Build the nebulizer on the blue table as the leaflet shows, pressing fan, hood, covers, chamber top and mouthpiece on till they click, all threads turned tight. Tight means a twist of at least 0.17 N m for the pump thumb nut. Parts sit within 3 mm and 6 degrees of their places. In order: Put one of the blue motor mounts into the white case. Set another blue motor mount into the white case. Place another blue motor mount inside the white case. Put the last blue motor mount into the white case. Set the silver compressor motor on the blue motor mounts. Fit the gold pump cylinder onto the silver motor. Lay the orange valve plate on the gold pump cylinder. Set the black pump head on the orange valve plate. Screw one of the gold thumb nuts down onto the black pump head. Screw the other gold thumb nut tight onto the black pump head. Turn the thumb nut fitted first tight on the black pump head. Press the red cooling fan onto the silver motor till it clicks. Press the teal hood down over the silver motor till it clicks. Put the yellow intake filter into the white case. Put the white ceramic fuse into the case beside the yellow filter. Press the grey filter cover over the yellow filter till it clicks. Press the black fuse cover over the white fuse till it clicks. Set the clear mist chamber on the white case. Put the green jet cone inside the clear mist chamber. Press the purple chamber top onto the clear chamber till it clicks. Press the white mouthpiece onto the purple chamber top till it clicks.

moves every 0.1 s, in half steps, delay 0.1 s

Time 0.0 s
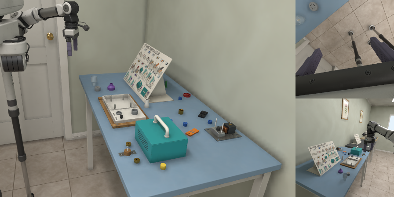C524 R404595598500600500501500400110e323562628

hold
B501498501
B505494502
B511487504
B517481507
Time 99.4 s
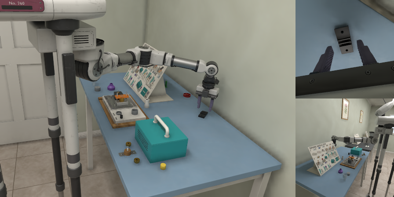C524 R589655567500600500588500453054e500588576

R499536503
R498520501
hold
R500500500
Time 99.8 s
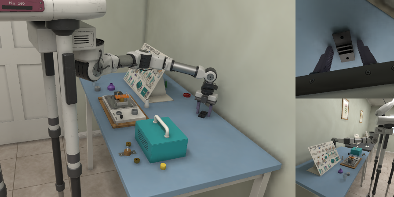C524 R589662568500600500588500453054e500590576

R501500502500500500460
R500500500500500500460
R500500500500500500460
R500500500500500500460
R500500500500500500466
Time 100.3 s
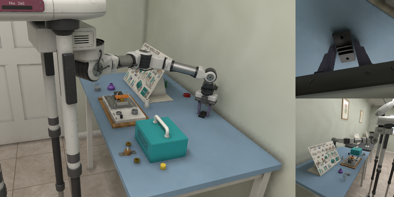C524 R589662568500600500588500453033e500590576

hold
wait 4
R500492500
R497480499500502500500
R479456500500508500500
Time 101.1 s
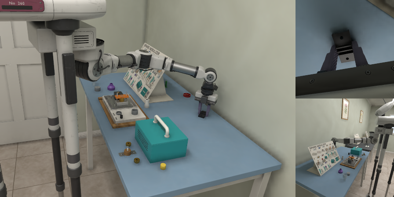C524 R589661568500600500588500452033e500589576

R456436499500516500500e458474532
R436424499500520500500
R426424498498524501500
R418426497498526501500
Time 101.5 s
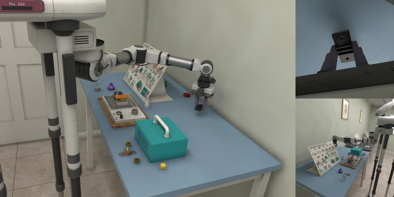C524 R579647567501600501582500443033e488583584

R414432498499526503500
R408440499499526503500
R402450497499526503500
R396462498498526501500
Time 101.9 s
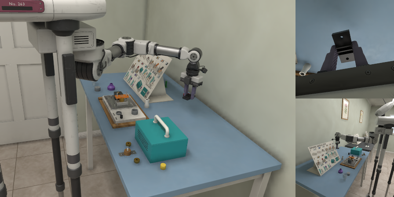C524 R561634567500600501569500428033e471576591

R393474498498526501500
R391486497499526503500
R389496498499528503500
R389500498499528503500
